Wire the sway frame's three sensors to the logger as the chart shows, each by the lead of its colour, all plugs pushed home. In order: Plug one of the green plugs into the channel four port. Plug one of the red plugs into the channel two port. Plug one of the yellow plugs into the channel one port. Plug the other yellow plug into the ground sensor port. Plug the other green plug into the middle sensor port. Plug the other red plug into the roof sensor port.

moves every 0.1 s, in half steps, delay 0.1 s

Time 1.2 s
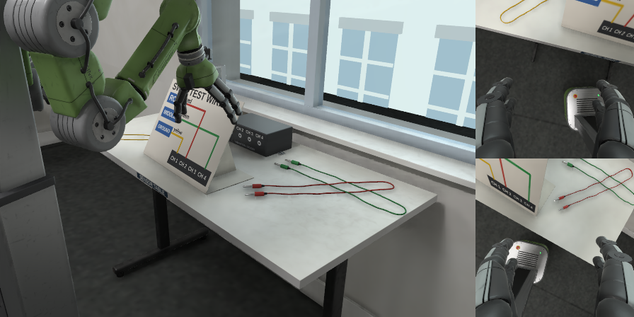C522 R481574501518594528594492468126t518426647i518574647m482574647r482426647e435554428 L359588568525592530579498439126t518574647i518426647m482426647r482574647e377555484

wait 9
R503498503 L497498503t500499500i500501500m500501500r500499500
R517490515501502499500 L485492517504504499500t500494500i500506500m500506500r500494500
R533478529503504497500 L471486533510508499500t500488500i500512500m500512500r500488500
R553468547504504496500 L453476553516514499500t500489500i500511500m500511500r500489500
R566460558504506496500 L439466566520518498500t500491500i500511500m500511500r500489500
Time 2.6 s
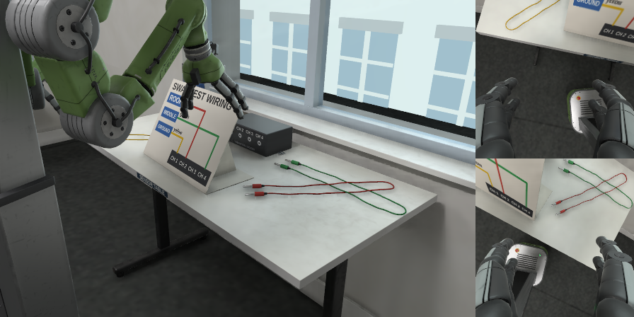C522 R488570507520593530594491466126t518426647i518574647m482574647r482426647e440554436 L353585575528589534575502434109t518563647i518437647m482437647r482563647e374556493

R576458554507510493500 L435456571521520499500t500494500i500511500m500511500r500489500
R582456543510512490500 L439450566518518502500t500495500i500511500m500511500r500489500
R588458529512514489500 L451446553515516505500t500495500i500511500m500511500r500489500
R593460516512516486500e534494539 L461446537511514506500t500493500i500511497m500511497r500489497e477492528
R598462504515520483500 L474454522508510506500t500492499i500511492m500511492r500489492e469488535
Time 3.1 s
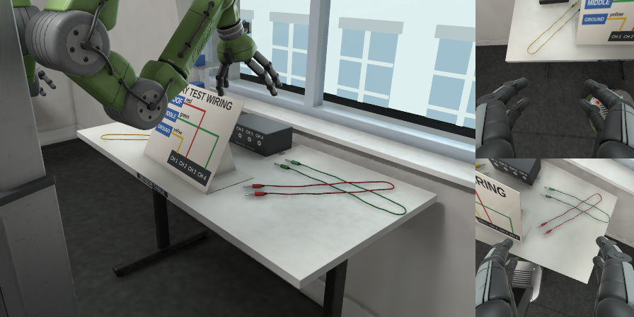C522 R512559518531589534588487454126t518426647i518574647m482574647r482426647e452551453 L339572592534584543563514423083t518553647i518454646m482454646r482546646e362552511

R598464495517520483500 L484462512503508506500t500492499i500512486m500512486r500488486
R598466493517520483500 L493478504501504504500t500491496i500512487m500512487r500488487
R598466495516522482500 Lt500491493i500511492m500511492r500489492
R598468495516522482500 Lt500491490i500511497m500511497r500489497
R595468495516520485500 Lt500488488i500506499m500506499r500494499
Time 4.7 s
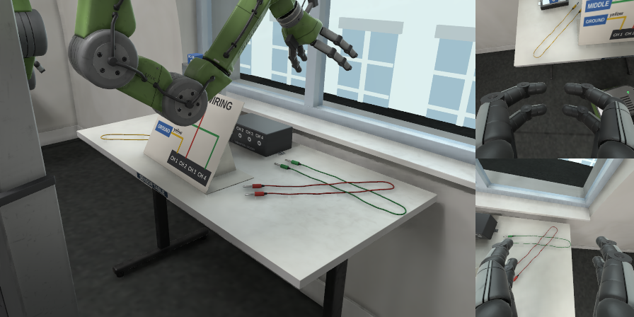C522 R553544517560571538567482428126t518426647i518574647m482574647r482426647e469553463 L337567593533584543560517421023t518520631i518481630m482481630r482520630e359551514

hold
R499500496
hold
B500500498
B501500493
B503499485
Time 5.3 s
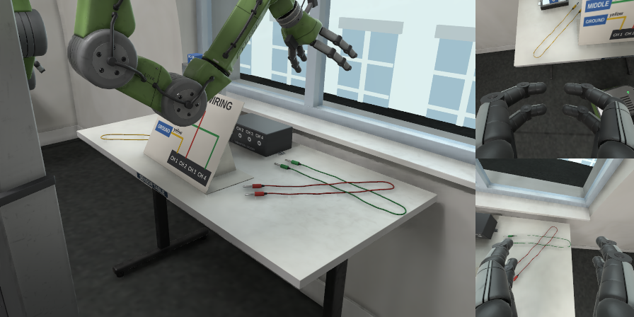C522 R553544516560571538567482428126t518426647i518574647m482574647r482426647e469554462 L337567594533584543559517421023t518520631i518481630m482481630r482520630e359551514

B504498477
B506498470
L503498497 B507498463
B508497455
B509496448
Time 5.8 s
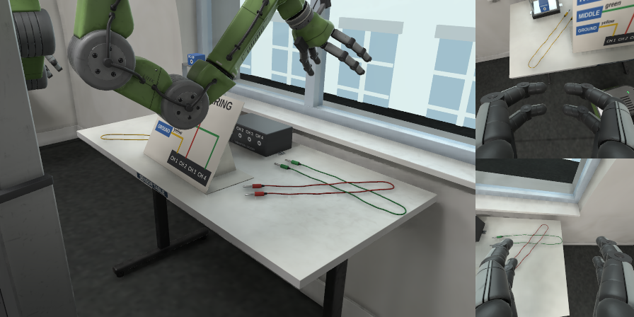C522 R559544503563571532560482422126t518426647i518574647m482574647r482426647e471554457 L352567600537584539552517416023t518520631i518481630m482481630r482520630e366551519

B510496443
B511496437
B512495432
B513495428
B514495425
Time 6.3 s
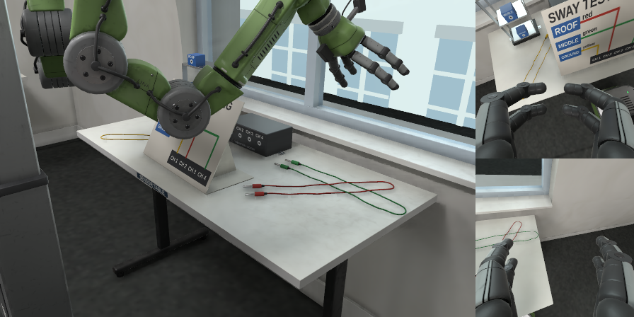C522 R571544464569571515538482409126t518426647i518574647m482574647r482426647e474554440 L395567610546584529529516406023t518520631i518481630m482481630r482520630e391551529

B514494422
B514494419
B514494418
B515494417
B515494417
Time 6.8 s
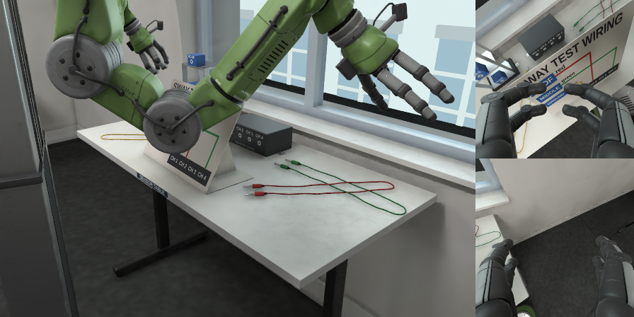C522 R571544415571571494509482402126t518426647i518574647m482574647r482426647e471554421 L447567608552584514499516401023t518520631i518481630m482481630r482520630e419551531

B514494418
B514494420
B514495423
B513495426
B512495429
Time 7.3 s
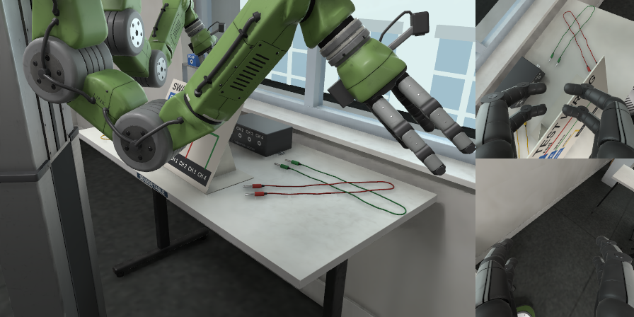C522 R557544369565571473479482404126t518426647i518574647m482574647r482426647e463554405 L497567589554584497469517406023t518520631i518481630m482481630r482520630e446551525

B512495434
B511496439
B510496445
R498498501 B509497450
B508497457
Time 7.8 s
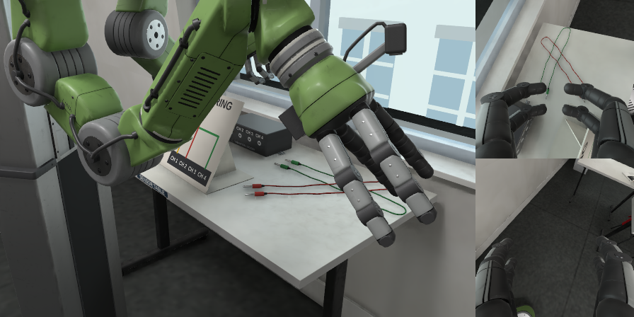C522 R536544337557571458457482411126t518426647i518574647m482574647r482426647e455554394 L530567565552584485448517416023t518520631i518481630m482481630r482520630e465551515

B506498465
B505498472
B504499479
B502499487
hold
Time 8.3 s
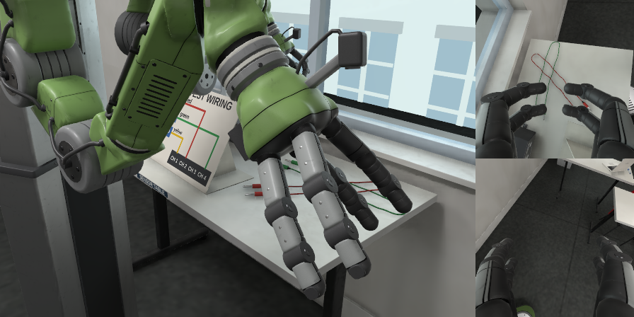C522 R524544323552571452447482417126t518426647i518574647m482574647r482426647e450553391 L543567551550584479439517422023t518520631i518481630m482481630r482520630e472551510

hold
hold
hold
hold
hold
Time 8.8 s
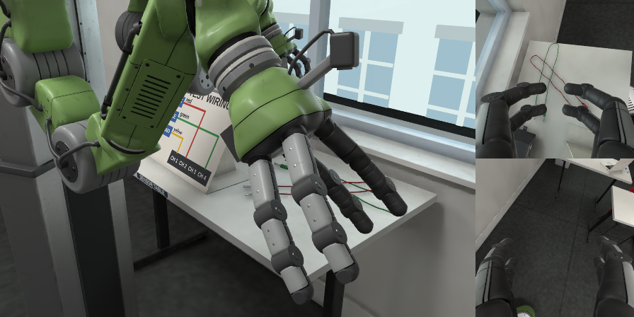C522 R523544323552571452447482417126t518426647i518574647m482574647r482426647e450553390 L543567551550584479439517423023t518520631i518481630m482481630r482520630e472551510

hold
hold
hold
L500518512499500498500
L505540525501498497500
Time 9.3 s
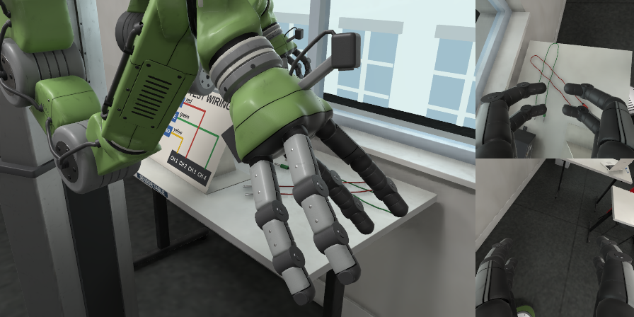C522 R523544323552571452447482417126t518426647i518574647m482574647r482426647e450553390 L544569552550584479439517423023t518520631i518481630m482481630r482520630e472551510

L509564536
L511580544504498500500
L508588548510496501500
L506590547514494504500
L504590544517494511500
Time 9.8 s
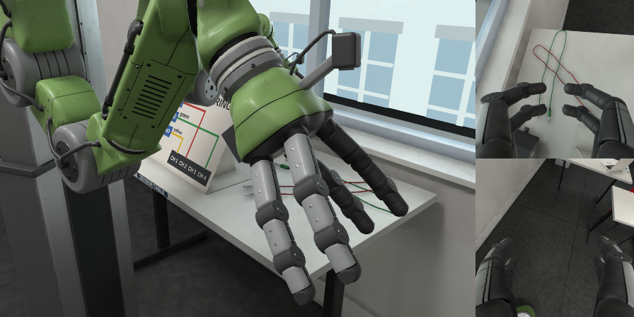C522 R524544323552571452447482417126t518426647i518574647m482574647r482426647e450553390 L547588562550585483440519422023t518520631i518480630m482480630r482520630e474558513

L503590542519496517500
L503590542519496522500
L501590543519496526500
L498590542516496532500
L496588541511498537500
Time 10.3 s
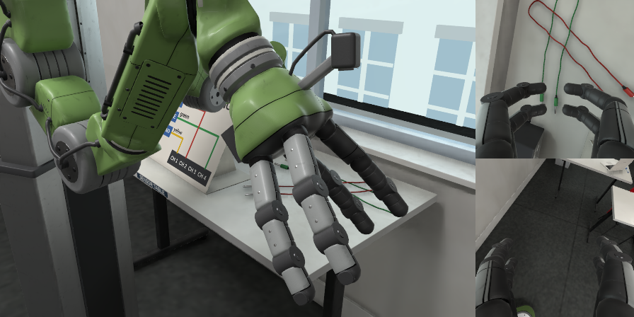C522 R523544323552571452447482417126t518426647i518574647m482574647r482426647e450553390 L548613575533595498439519423023t518520631i518480630m482480630r482520630e478563516

L496578539507498537500
L495566532502498533500
L495548524498498526500
L495532516497500520500
L496514509500500512500
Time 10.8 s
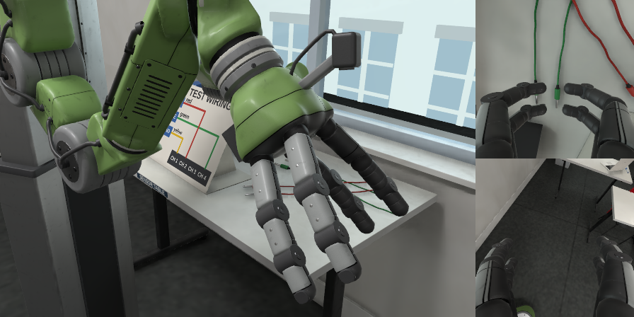C522 R524544323552571452447482417126t518426647i518574647m482574647r482426647e450553390 L547632584503600500436502423023t518520631i518480630m482480630r482520630e491560527

L497502502
hold
hold
hold
hold
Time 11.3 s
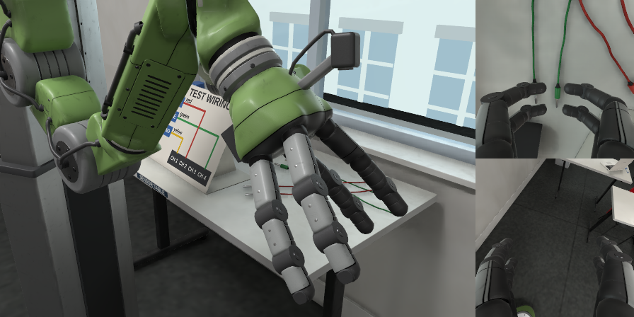C522 R523544323552571452447482417126t518426647i518574647m482574647r482426647e450553391 L546633584500600500436500423023t518520631i518480630m482480630r482520630e493558530

L496520497
L494540494
L492548493
L493546495
L494542494
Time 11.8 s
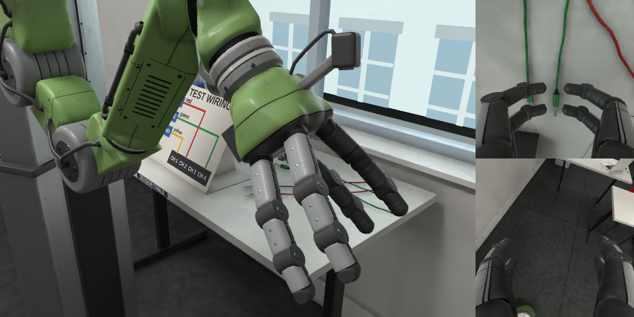C522 R523544323552571452447482417126t518426647i518574647m482574647r482426647e450553391 L545642584500600500436500423023t518520631i518480630m482480630r482520630e494559530

L496534497
L499524498
L498514501
L497506499
L497500499500502500500
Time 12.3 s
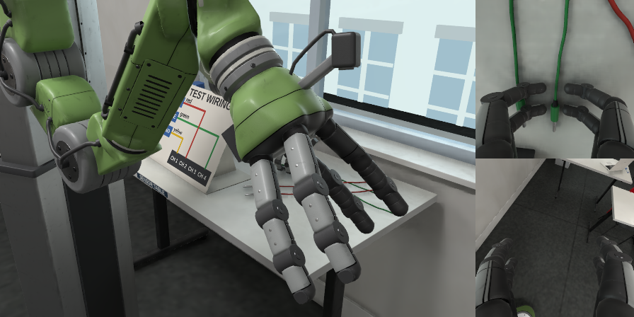C522 R523544323552571452447482417126t518426647i518574647m482574647r482426647e450553391 L545649583500600500436500423023t518520631i518480630m482480630r482520630e495559531

hold
hold
Lt500497500i500502500m500502500r500498500
Lt500495500i500505500m500505500r500495500
Lt500495500
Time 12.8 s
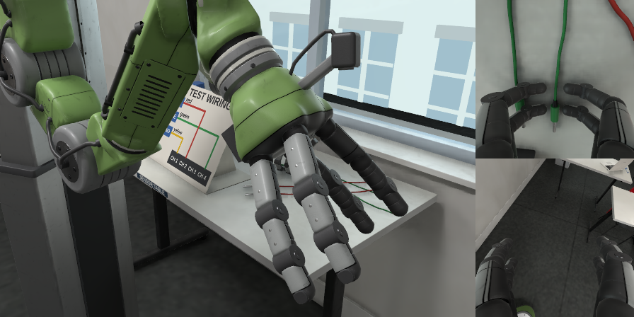C522 R523544323552571452447482417126t518426647i518574647m482574647r482426647e450553391 L545649583500600500436500423021t518518631i518481630m482481630r482519630e495559531

Lt500496500i500505500m500505500r500495500
Lt500497500i500505500m500505500r500495500
Lt500497500i500505500m500505500r500495500
Lt500497500i500505500m500499500r500501500
Lt500496500i500505500m500499500r500501500
